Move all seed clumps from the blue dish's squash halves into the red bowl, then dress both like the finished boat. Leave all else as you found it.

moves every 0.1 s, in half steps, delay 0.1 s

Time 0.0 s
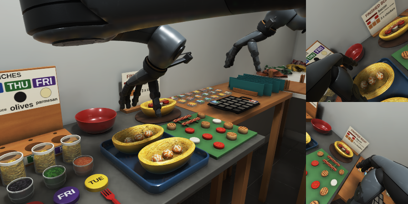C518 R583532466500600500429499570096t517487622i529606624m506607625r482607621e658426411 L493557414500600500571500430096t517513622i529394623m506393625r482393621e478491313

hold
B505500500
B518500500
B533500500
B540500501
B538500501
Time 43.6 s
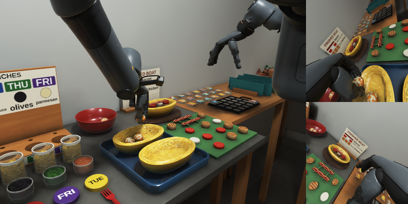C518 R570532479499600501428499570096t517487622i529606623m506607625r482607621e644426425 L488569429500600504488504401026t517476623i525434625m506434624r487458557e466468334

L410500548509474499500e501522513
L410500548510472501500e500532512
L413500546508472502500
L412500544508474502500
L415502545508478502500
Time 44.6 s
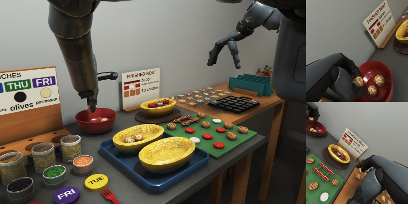C518 R570532479500600500428499570096t517487622i529606623m506607625r482607621e644426425 L443569453496599516527517405026t517476623i525434625m506434624r486458556e471481347

L490498506
L496500500
L500500500
hold
L500502500
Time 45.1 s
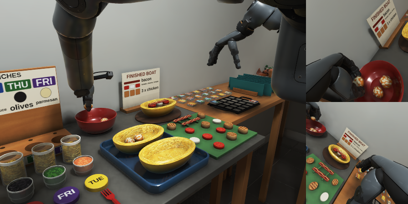C518 R570532479500600500428499570096t517487622i529606623m506607625r482607621e644426425 L439569455495599516528517406026t517476623i525434625m506434624r486458556e472481350

L500516500t500493499
L499530498
L500546496
L498554497
L499550498
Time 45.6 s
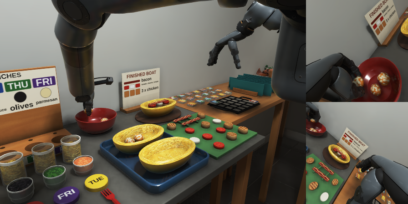C518 R570532479500600500428499570096t517487622i529606623m506607625r482607621e644426425 L439575454495599516528517406026t516476624i525434625m506434624r486458556e473487350

L500540500
L500528500
L500518500t500494499i500503499
L500508500t500498500i500501500m500501500
Lt500501500i500499500m500499500
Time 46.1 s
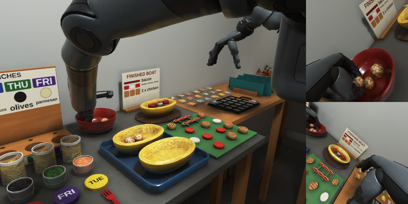C518 R570532479500600500428499570096t517487622i529606623m506607625r482607621e644426425 L439585454495599516528517406026t516476624i525434624m506434624r486458556e475497352

Lt500501500i500499500m500498500
Lt500502500i500498500m500498500
Lt500502500i500497500m500498500
Lt500505500i501494500m500494500r500501502
Lt501503500r500501505
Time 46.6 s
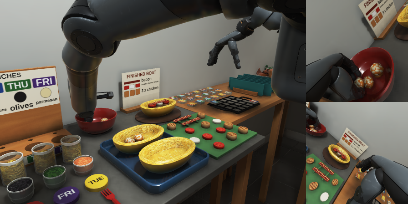C518 R570532479500600500428499570096t517487622i529606623m506607625r482607621e644426425 L439585454495599516528517406030t516478624i525432625m506431625r486458556e476497351

Lt501501500r500501505
Lr500501506
Lr500501505
Lr500501504
hold
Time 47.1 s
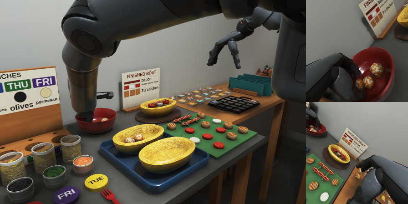C518 R570532479500600500428499570096t517487622i529606623m506607625r482607621e644426425 L439585454495599516528517406038t517481624i526427625m506426625r487460564e476497351

Lr500500501
hold
L500498500
L500486500
L500470500
L503446498
L512428492500502500500
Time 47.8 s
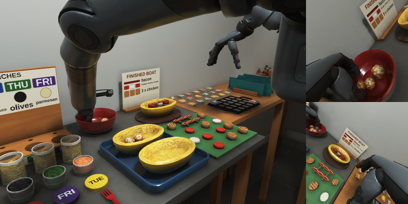C518 R570532479500600500428499570096t517487622i529606623m506607625r482607621e644426425 L439582454495599516528517406038t517481624i526426625m506426625r487460566e474494351

L537436476497508499500
L561456459494514499500
L575478447492518498500
L580492444492520498500
L583500445492522498500
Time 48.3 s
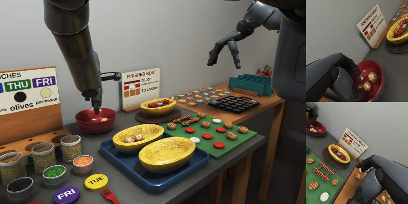C518 R570532479500600500428499570096t517487622i529606623m506607625r482607621e644426425 L451568446496599514520514403038t517481624i526426625m506426625r487460566e468477341

L583502445490522499500
L585502443489522498500
L585502443489522498500e501462487
L579506445492518498500e501470487
L572510449493514500500e499488487
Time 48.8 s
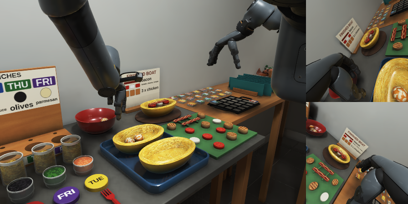C518 R570532479500600500428499570096t517487622i529606623m506607625r482607621e644426425 L474568431499600506500506400038t517481624i526426625m506426625r487460566e466468332

L560518460494510499500e496504486
L543524470e494516487
L526524481499502498500
L512520492
L503512498
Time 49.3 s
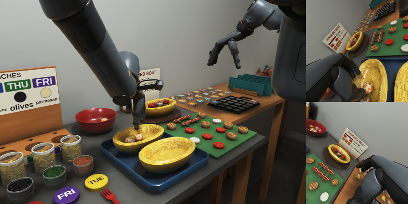C518 R570532479500600500428499570096t517487622i529606623m506607625r482607621e644426425 L488572421500600503493503400038t517481624i526426625m506426625r487460566e465469328

hold
L500500500
hold
L500502500
L499510498500498500500
L500522496
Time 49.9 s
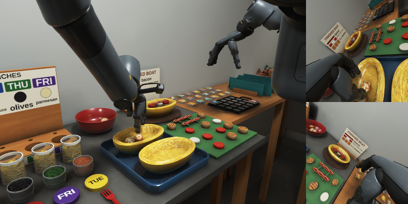C518 R570532479500600500428499570096t517487622i529606623m506607625r482607621e644426425 L489574421500600503493503400038t517481624i526426625m506426625r487460566e465471328

L500532496498496501500
L501536497498496501500
L501534497
L499530498
L500520500
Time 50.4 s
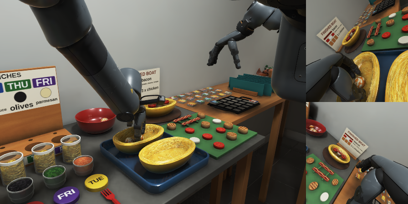C518 R570532479500600500428499570096t517487622i529606623m506607625r482607621e644426425 L489583420500600502495502400038t517481624i526426625m506426625r487460566e464478328

L500512500
L499506498
L499506498
Lt500497500i500503500m500503500
Lt500495500i500505500m500505500
Lm500505500
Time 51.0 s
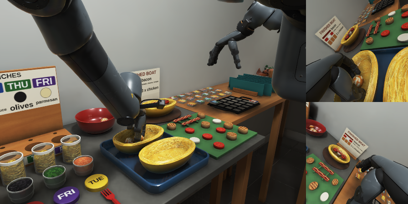C518 R570532479500600501428499570096t517487622i529606623m506607625r482607621e644426425 L489585420500600501495501400037t517480624i526427625m506426625r487460566e464481329

Lt500494500i500505500m500505500
Lt500494500i500505500m500505500
Lt500494500i500505500m500505500
Lt500498499i500505500m500503500
Lt501493498i500501499m500501499
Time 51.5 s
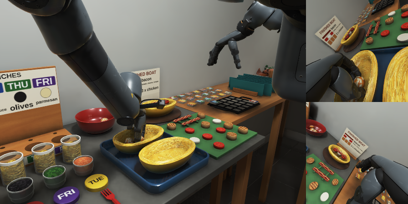C518 R570532479500600501428499570096t517487622i529606623m506607625r482607621e644426425 L489585420500600501495501400028t517478624i525434625m506434625r487460566e464481329

Lt501489498i500502499m500503499r500500498
Lt501488498m500503499r500500497
Li500503499
Li500504499m500504498r500500497
Lr500500497
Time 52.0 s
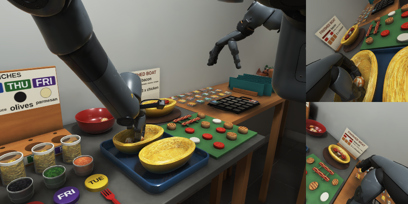C518 R570532479500600501428499570096t517487622i529606623m506607625r482607621e644426425 L489585420500600501495501400026t517477624i525435624m506435625r487460563e464481329

hold
Lm500503499r500500497
L500502500
L500490500
L499472503r500499498
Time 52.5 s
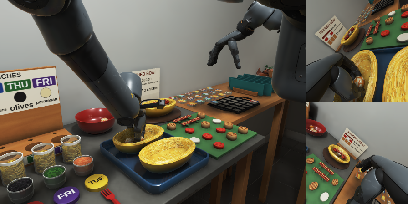C518 R570532479500600501428499570096t517487622i529606623m506607625r482607621e644426425 L489585420500600501495501400025t517476624i525435624m506435624r487460559e464481329

L496444505502498499500
L491426508502496499500
L468436528504492500500m500504499r500499499
L442458551506486501500
L428478565508480502500e507500529
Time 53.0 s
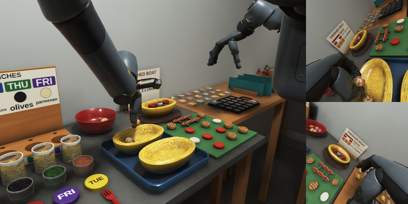C518 R570532479500600501428499570096t517487622i529606623m506607625r482607621e644426425 L484570424500600504500504400025t517476624i525435624m506435625r487458557e465470328

L423494568510478501500e505522530
L422502567511476502500e504536528
L422502564511476502500
L426500562511478502500
L432500560508482502500
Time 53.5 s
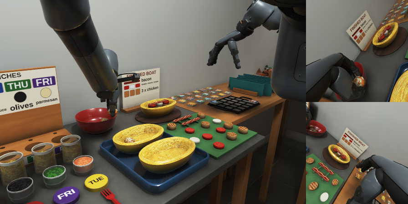C518 R570532479500600501428499570096t517487622i529606623m506607625r482607621e644426425 L462569443497599513521513403025t517476624i525435624m506435625r487458557e466475336

L442502551506488501500
L453502542
L466502529503498501500
L479500518
hold
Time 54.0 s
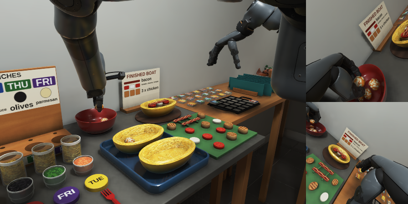C518 R570532479500600500428499570096t517487622i529606623m506607625r482607621e644426425 L449569455496599516528516405025t517476624i525435624m506435625r487458557e470480347

L498498501
hold
hold
L500512500
L500528500500498500500
L499540498
